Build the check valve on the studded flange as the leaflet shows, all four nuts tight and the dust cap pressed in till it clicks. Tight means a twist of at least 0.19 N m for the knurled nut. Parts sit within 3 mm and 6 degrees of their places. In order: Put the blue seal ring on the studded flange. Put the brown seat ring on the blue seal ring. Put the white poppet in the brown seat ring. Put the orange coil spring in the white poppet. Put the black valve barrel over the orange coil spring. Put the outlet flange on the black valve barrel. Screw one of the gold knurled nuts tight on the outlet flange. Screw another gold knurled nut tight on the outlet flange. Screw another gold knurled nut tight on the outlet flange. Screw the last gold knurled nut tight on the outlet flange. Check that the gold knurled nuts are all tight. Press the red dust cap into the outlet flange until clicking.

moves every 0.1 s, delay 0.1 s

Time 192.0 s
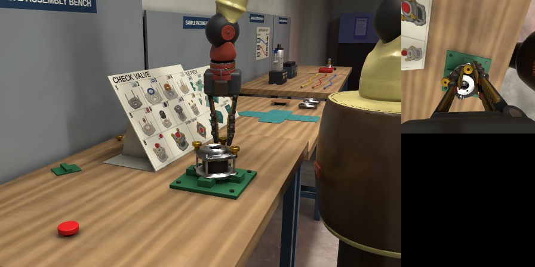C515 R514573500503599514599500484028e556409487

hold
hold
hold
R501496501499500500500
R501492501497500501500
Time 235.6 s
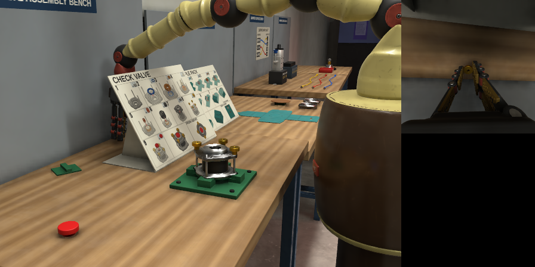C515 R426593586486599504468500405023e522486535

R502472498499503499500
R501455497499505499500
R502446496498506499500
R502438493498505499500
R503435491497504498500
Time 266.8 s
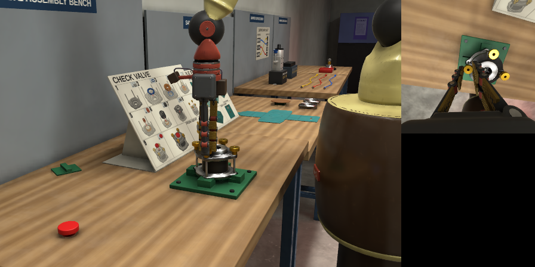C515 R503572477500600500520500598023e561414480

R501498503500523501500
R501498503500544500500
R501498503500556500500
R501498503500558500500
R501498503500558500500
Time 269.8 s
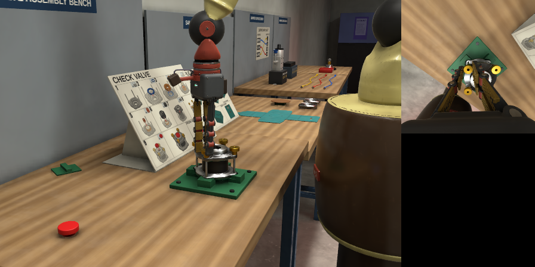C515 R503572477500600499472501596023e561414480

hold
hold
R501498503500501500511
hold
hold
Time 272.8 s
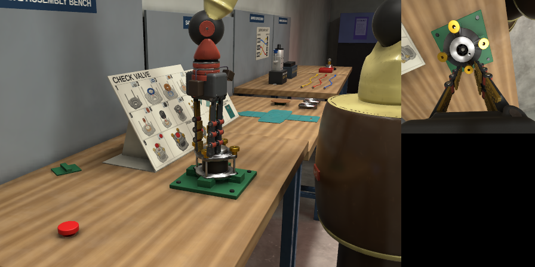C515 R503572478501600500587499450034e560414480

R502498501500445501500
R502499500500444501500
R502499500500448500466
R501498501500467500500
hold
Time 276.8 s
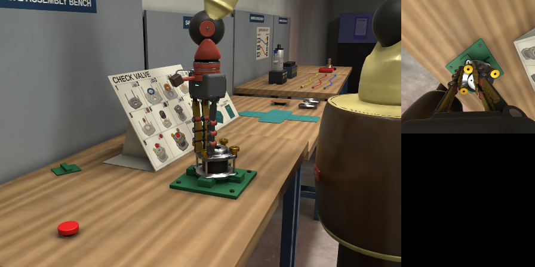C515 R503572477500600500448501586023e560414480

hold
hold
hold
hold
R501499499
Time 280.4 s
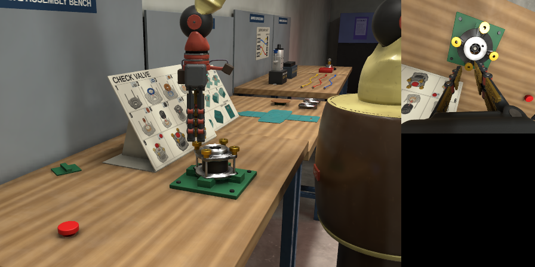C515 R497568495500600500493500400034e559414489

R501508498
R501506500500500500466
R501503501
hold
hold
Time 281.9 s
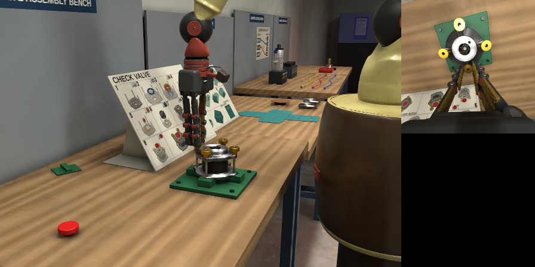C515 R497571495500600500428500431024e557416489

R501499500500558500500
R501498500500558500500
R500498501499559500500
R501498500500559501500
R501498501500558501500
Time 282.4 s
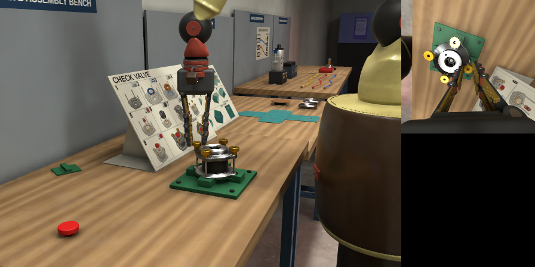C515 R497571495500600500407500538024e557416489

R501498501500558501500
R501498500500554500500
R501499501500535500500
R501499500500514501500
hold
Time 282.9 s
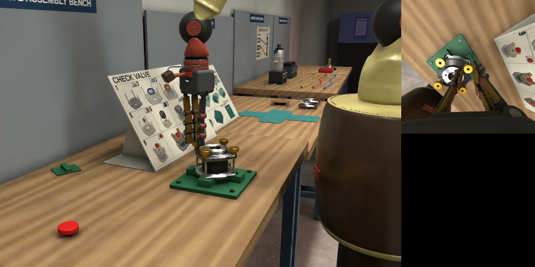C515 R497571495500600500447500585023e557416489

hold
R501499500500504500500
R501499500500507500500
R501499500500506500500
hold
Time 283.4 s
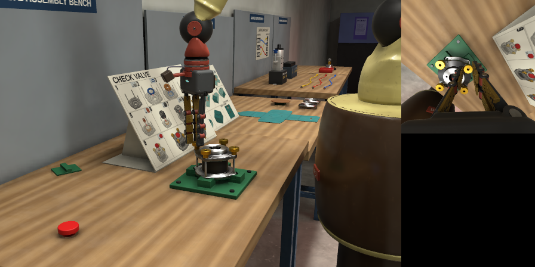C515 R497571495500600501453500588023e557416488

hold
R501498500499500500511
hold
hold
hold
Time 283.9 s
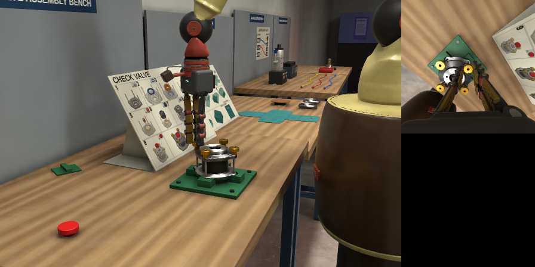C515 R497571495500600500453500588023e557416489

hold
hold
R501499501
hold
R501497501500499500500
R502489500500496500500
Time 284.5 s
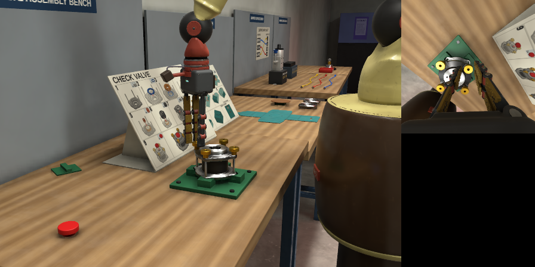C515 R497571495500600500452500588034e557416489

R502482498500491500500
R503485495500479500500
R504493492500466500500
R504499490500458500500
R504500489500455500500
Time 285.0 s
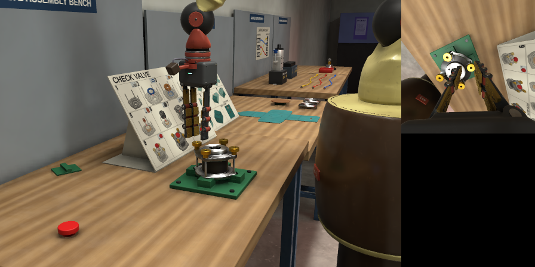C515 R498566491500600500419500559034e561413487

R505499489500454500500
R506498489500453500500
R506498489500453500500
R505499489500454500500
R505499489500454500500
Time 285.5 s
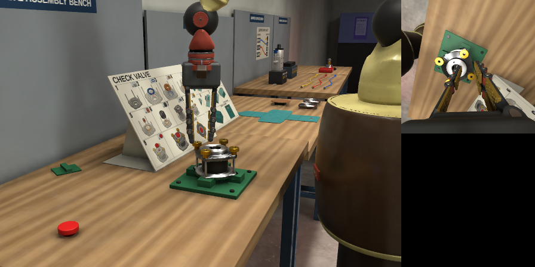C515 R500567485500600501402500478034e562412483

R505499489500453499500
R505499489500453499500
R505499489499454500500
R505498490499458500500
R504498492500463500500
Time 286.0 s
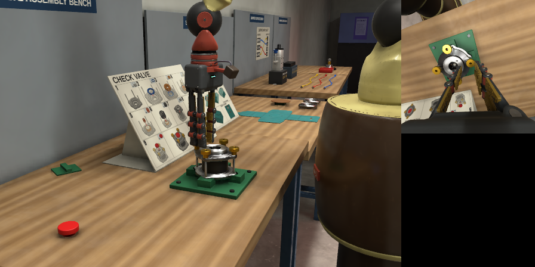C515 R502567478500600500456500410034e563412481

R503500494500472500500
R502502496500480500500
R502501498500490500500
hold
hold
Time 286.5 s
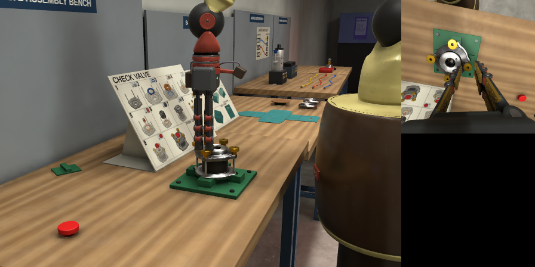C515 R503568477500600501479501402034e563412479

R501498501499500500500
hold
hold
hold
R501503502
R501507502
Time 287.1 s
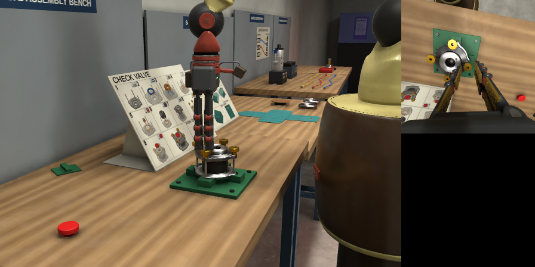C515 R503568477500600500479500402034e562412480

R501508502
R500506501500500500466
R501503501
hold
hold
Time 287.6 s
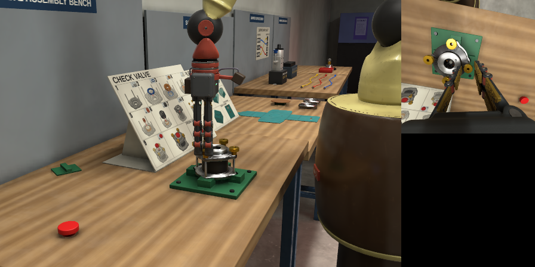C515 R503571477501600500479500402028e560414480

hold
hold
hold
hold
R501498501500504501500
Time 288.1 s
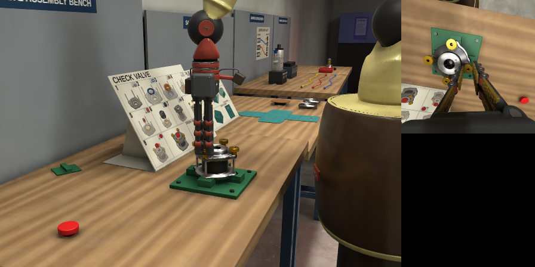C515 R503571477500600500479500402023e560414480

R501498501500523501500
R501498501500544500500
R500498501500556500500
R500498501500559500500
R502498501499558501500
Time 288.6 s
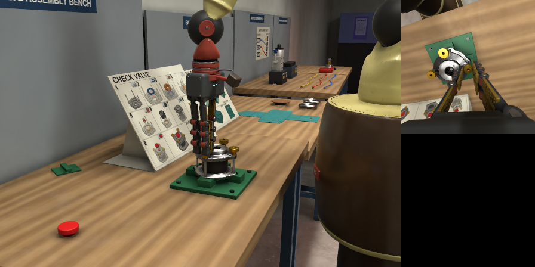C515 R503571477500600501425501433024e560414480

R501498502500558501500
R502498501500558500500
R502499501500558500500
R501499501499558500500
R501499501499558500500
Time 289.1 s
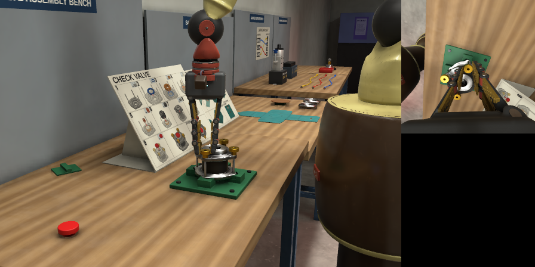C515 R503571477500600500405500531024e560414480

R502499502500559500500
R501498501500555501500
R502498501500535500500
hold
R501498501500503500500
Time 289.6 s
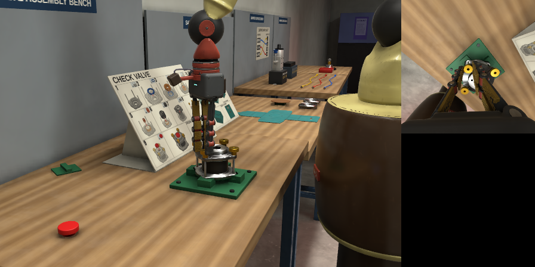C515 R503571477500600500459500591023e560414480

hold
hold
R501498501500500500511
hold
hold
hold
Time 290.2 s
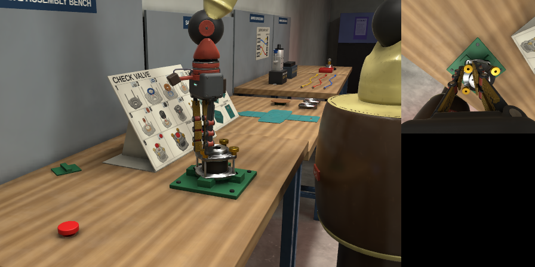C515 R503571477500600500460500591026e560414480

hold
hold
R502497501500499500500
R502490501500497500500
R503483502500492500500
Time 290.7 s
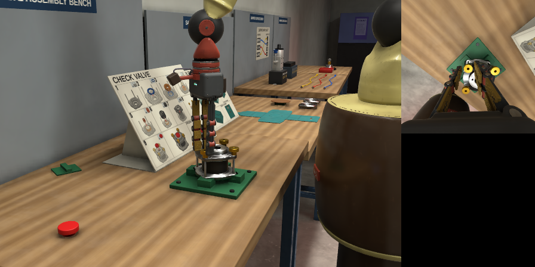C515 R503570477500600500458500591034e561413480

R505485502500480500500
R509493503500468500500
R511498504500460500500
R511499504500457500500
R511499504500456500500
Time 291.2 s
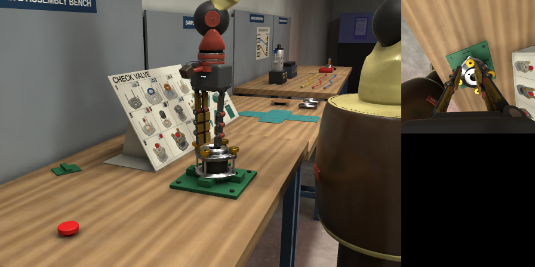C515 R507567478500600500416500554034e566410480

R512499504500455500500
R512498505500455500500
R512498505501455500500
R512499504501455500500
R512499504500455500500
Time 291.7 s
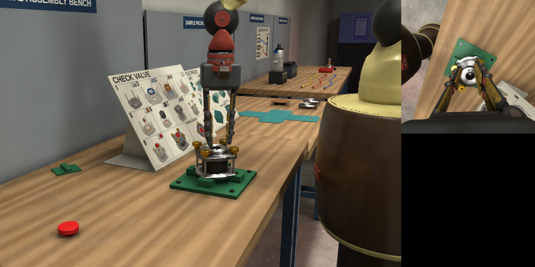C515 R512567480500600500403500475034e569409481

R511499504500455499500
R512499504500455499500
R512499504500455500500
R511498504500456500500
R511498504500460500500
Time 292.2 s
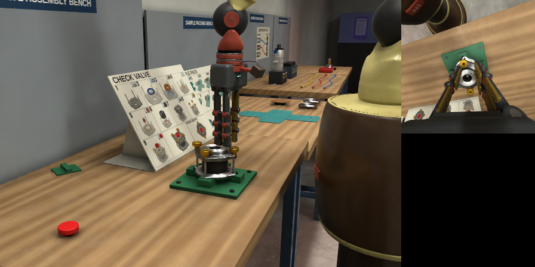C515 R518567482500600500452500412034e572408482

R509499504500465500500
R507501503500473500500
R505501502500481500500
R503501501500491500500
R502499501500497500500
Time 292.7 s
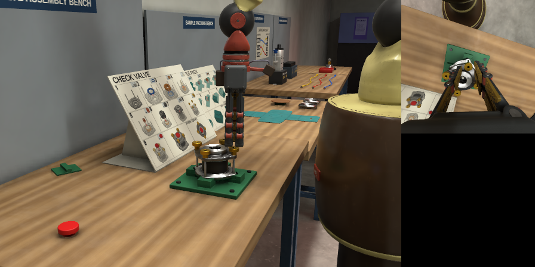C515 R521568483500600500493500400034e573407482

hold
hold
hold
R501503501
R500508500
R501509500
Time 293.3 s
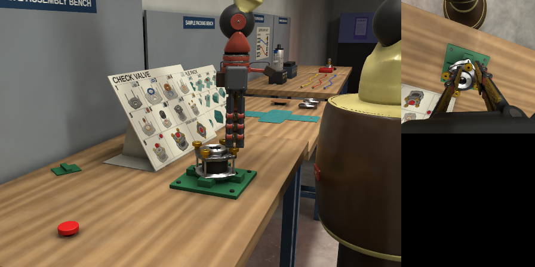C515 R521570482500600500494500400034e572408482

R501507501500500500466
R501503501
R501500501
hold
hold
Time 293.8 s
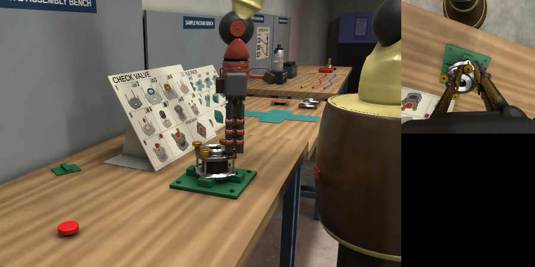C515 R521572482500600500494500400024e570410482

hold
hold
hold
R501499501500504500500
R501499501500523500500
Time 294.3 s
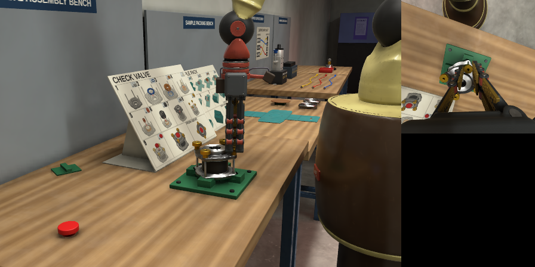C515 R521572482500600500488500401023e570410482

R501499501500545500500
R501498501500556501500
R501498501500558501500
R500498501500558501500
R500498501499558500500
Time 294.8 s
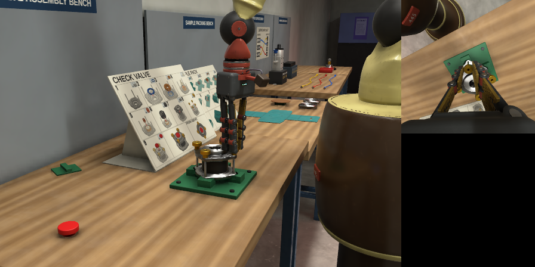C515 R521572482500600501410500456023e570410482

R501499501499558500500
R501499502500559501500
R501499501500558501500
R501498501500558500500
R501498502500559500500
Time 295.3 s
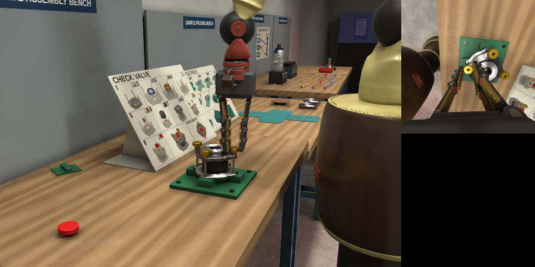C515 R521572482500600500417500556024e570410482

R501498501500555500500
R501499502500535501500
hold
hold
R500498502501500500500
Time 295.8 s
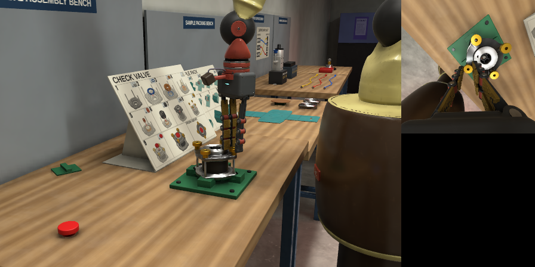C515 R521572482500600500447500585023e570410483

hold
hold
R500498502500500500511
hold
hold
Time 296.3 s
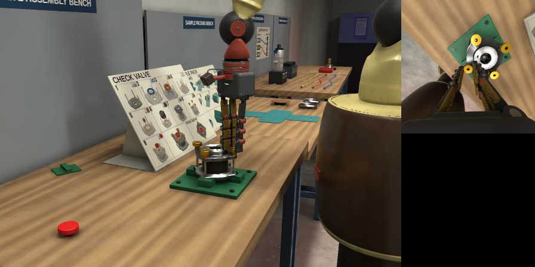C515 R521572482500600500447500585023e570410482

hold
hold
hold
hold
R502499500
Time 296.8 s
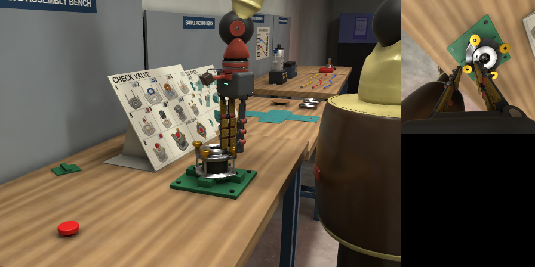C515 R520571483500600500447500585034e570410482

hold
hold
hold
R501489501500495500500
R501480501500489500500
R500480500501477501500
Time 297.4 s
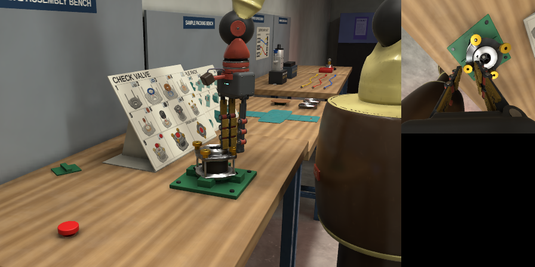C515 R520569483500600500443500582034e573408482

R499487499503466501500
R491491494509459503500
R483494490515459506500
R478496486519462508500
R477496484521466508500
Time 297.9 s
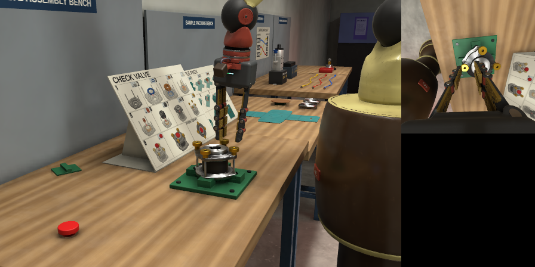C515 R514564479488598517404484524034e577407476

R476496484525468507500
R473497483527469506500
R470498481529468503500
R469499480530466499500
R469500480530465494500
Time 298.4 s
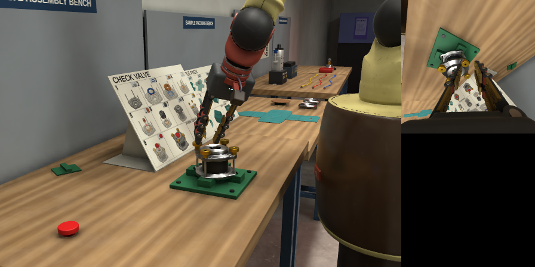C515 R499563469464581546411485457034e574418461

R470500480530466489506
R471500480529466485500
R472501481527467483510
R473502482526468480500
R474502482525468478515
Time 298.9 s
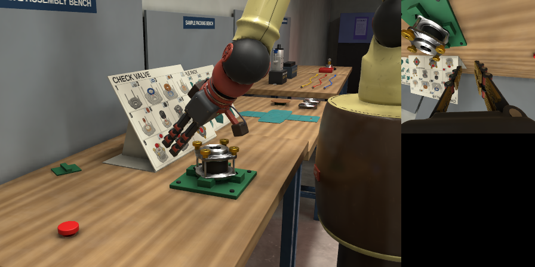C515 R483564458451566557455538419037e562428447

R474503482524468476500
R474503482523468476511e483513488
R475504482522468475500e484513490
R475504482520468474506
R473503481519468473500
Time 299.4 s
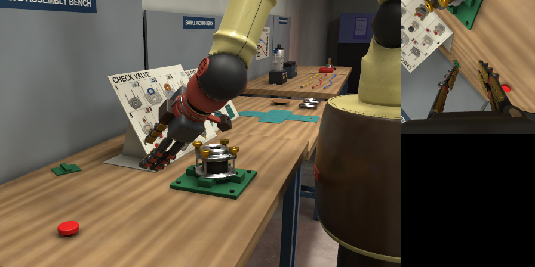C515 R469567448448566555527573437057e553433441

R473506481517468472503
R473506481514468472500
R474506482511469473500
R476506483507471474500
R478506483503472475500
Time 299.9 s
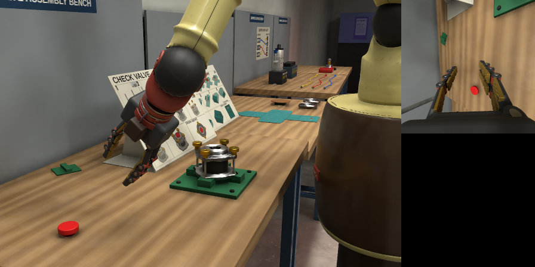C515 R456571438455576546580558482060e543435440

R479506484500474477500
R481507485498475478500
R482507486495476479500
R482507486493476480500
R483508486492474481500
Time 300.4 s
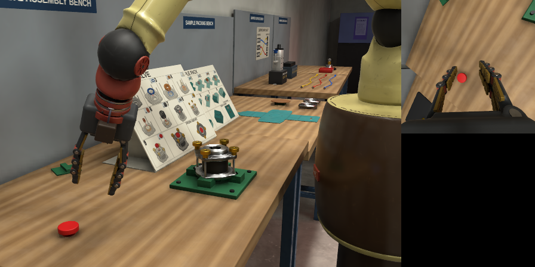C515 R444576429475594525595518526060e532439444

R484509487492471481500
R485510487492467483500
R486511488491463484500
R489511491493462488500
R493510494494463492500
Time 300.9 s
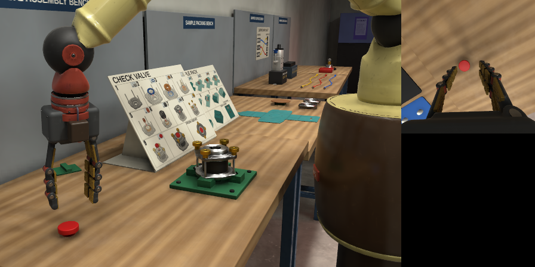C515 R435581422495600506571500571060e520453448

R498508497496470496500
R500505500498478498500
R502502501499487500500
hold
R502499501500499500500
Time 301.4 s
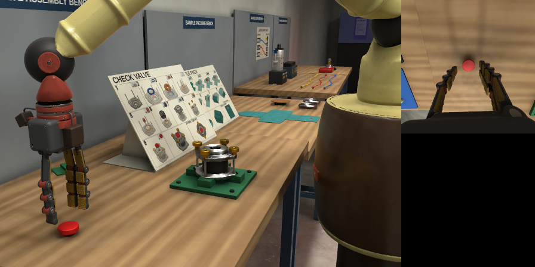C515 R434585421500600500536500593060e518457449

hold
R501498500
hold
hold
hold
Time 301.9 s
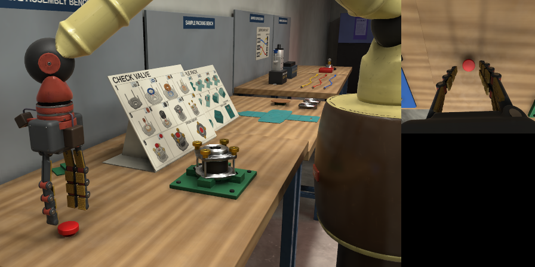C515 R434586421500600500536500593060e518458449

R501505502
R501512502
R502517502
R501514501
R502507502
hold
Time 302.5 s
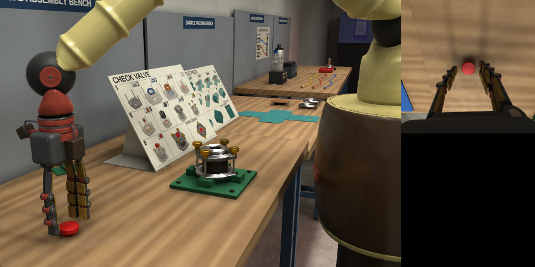C515 R434593421501600501536499593060e516463449

R501497501
R501498501499500500469
hold
R501498501
hold
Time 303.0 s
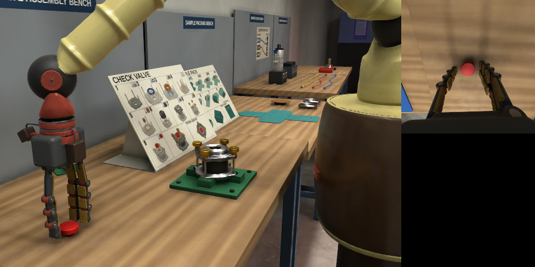C515 R434593421501600500536500593057e516462449

hold
hold
hold
hold
hold
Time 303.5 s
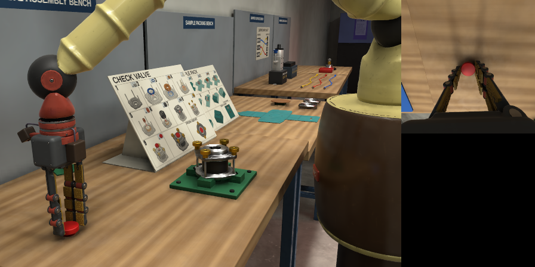C515 R434593421500600500536500593038e516462449

hold
R504487503500501501500
R509475507500502501500
R519465516500503500500
R530465526500504499500
R537466534500504499500
